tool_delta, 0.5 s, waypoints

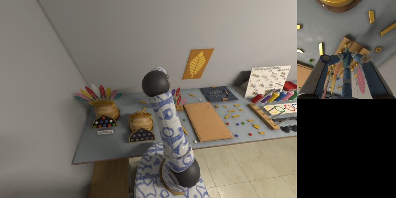R 96 641 536, 0 100 1, -11 -1 99, 0, tips 0 -7 145, 5 4 146, -4 4 145. Base. Camera 1609, 0 74 67, 100 0 0

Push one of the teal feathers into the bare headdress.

R539500445500491500561t500539465i457475441m540474441 B500500500
